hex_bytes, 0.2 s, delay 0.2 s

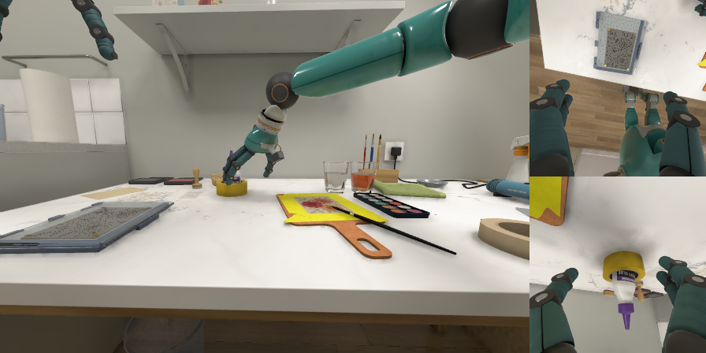R -45 70 502, -35 82 45, -78 0 -62, 113, tips 0 -66 145, 12 65 147, -12 64 146. L -288 -138 255, 0 100 0, 99 0 14, 126, tips 0 75 145, 12 -74 147, -12 -74 147. Camera 885, 0 14 99, 100 0 0

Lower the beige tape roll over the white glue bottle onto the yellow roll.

9A176367F7C98227B6199800800800800800800800800800800801800800800800000800800800800800800800800800
